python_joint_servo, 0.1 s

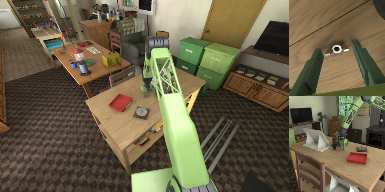R joints -2 61 89 0 30 -18, 956 26 16, 0 0 -100, 34 -94 0, 54. Torso joints 816. Base. Head -8 43. Camera 22 183 892, 72 -10 -68, -14 -99 0
arm.servo_j([-0.029, 1.073, 1.551, -0.004, 0.519, -0.316])
arm.gripper.move(0.054)
torso.move(0.816)
base.move(0.000, 0.000, 0.000)
head.move(-0.140, 0.751)

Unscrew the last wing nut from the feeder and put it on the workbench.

arm.servo_j([-0.028, 1.043, 1.556, -0.004, 0.542, -0.317])
head.move(-0.142, 0.751)
